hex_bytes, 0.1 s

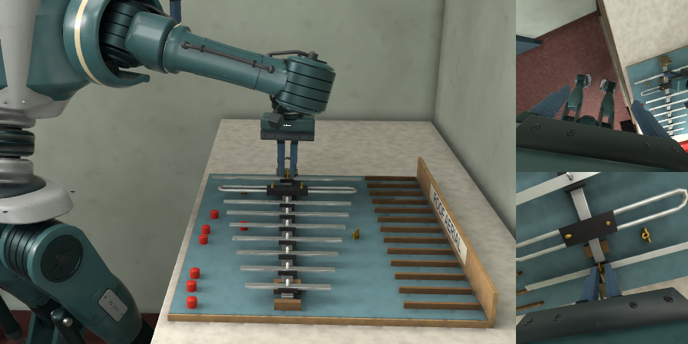R 64 507 1396, 0 100 0, -99 0 10, 12. L -226 227 1535, 0 100 0, 82 0 -57, 110. Base. Camera 564, 0 34 94, 100 0 0

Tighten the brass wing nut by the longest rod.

800800800800800800FEE800800800800800800000800800800
